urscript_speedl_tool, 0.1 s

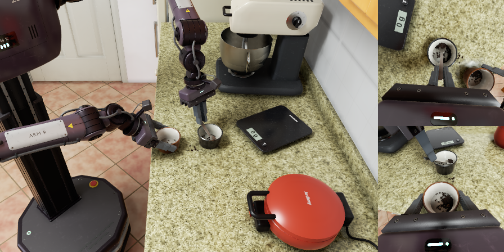R -53 727 729, 75 62 23, 30 0 -96, 83. L 55 691 784, 18 96 -21, -76 0 -65, 11. Camera 762, 1 68 74, 100 -2 0

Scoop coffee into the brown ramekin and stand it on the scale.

speedl(in_tool([0.000, 0.000, 0.000, 0.00, 0.00, 0.00]), a=5) # right
rq_move(93) # right
speedl(in_tool([-0.030, 0.003, -0.007, 0.01, 0.72, 0.00]), a=5) # left
rq_move(255) # left
